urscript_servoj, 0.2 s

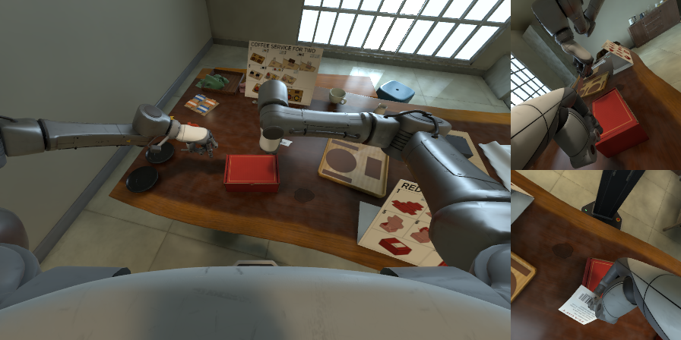R joints 61 35 -68 116 62 -98 -67, 581 -85 235, 64 -29 -71, -64 30 -71, 0, tips 18 45 132, 18 55 135, 7 48 68, -12 47 60. L joints 61 65 -94 92 -28 32 84, 561 177 184, 1 -22 -97, -11 97 -22, 0, tips 23 -48 87, 19 -52 135, 7 -47 80, -11 -44 72. Torso joints 819. Base. Head 0 57. Camera 126 2 754, 54 0 -84, 0 -100 0
servoj([1.0631, 0.6099, -1.1807, 2.0306, 1.0792, -1.7128, -1.1715]) # right
rq_move(255) # right
set_thumb([0.018, 0.045, 0.132]) # right
set_index([0.018, 0.055, 0.135]) # right
set_middle([0.007, 0.048, 0.068]) # right
set_ring([-0.012, 0.047, 0.060]) # right
servoj([1.0561, 1.1294, -1.6333, 1.6114, -0.4895, 0.5553, 1.4667]) # left
rq_move(255) # left
set_thumb([0.023, -0.048, 0.087]) # left
set_index([0.019, -0.052, 0.135]) # left
set_middle([0.007, -0.047, 0.080]) # left
set_ring([-0.011, -0.044, 0.072]) # left
set_torso([0.819])
set_base([0.000, 0.000, 0.0000])
set_head([0.0005, 0.9984])

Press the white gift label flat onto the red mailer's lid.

servoj([1.0627, 0.5725, -1.2520, 2.0630, 0.9952, -1.6854, -1.2359]) # right
set_thumb([0.023, 0.076, 0.116]) # right
set_index([0.024, 0.027, 0.119]) # right
servoj([1.0664, 1.0005, -1.6330, 1.4863, -0.4799, 0.6064, 1.4260]) # left
set_index([0.019, -0.052, 0.134]) # left
set_base([0.000, 0.000, 0.0001])
set_head([0.0024, 0.9973])
